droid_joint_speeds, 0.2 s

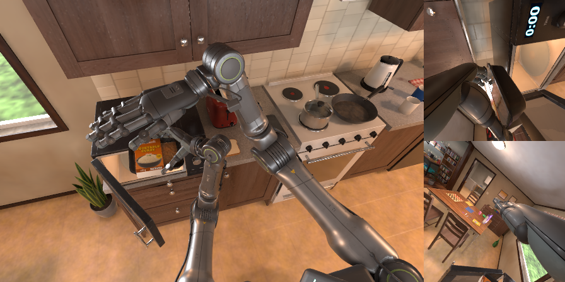R joints 109 -2 63 84 -93 -14, 473 260 1541, -10 43 -90, -24 86 44, 35, tips 66 124 88, 32 171 115, 5 182 121, -21 173 116, -47 145 104. L joints 64 -6 111 -64 -112 -57, 651 264 1282, 3 87 -49, -100 0 -6, 114, tips 18 25 141, 25 -130 144, 6 -125 149, -15 -123 145, -34 -122 123. Torso joints 742. Camera 118 207 1952, 62 -16 -77, -25 -97 0

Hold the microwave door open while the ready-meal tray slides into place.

[-0.01, 0.00, 0.01, 0.00, 0.00, 0.01, 0.69, 0.000, 0.000, 0.000, 0.000, 0.000, 0.000, 0.000, 0.000, 0.000, 0.000, 0.000, 0.000, 0.000, 0.000, 0.000, 0.00, 0.00, 0.01, 0.00, 0.00, 0.00, 0.00, 0.000, 0.000, 0.000, 0.000, 0.000, 0.000, 0.000, 0.000, 0.000, 0.000, 0.000, 0.000, 0.000, 0.000, 0.000, -0.084]
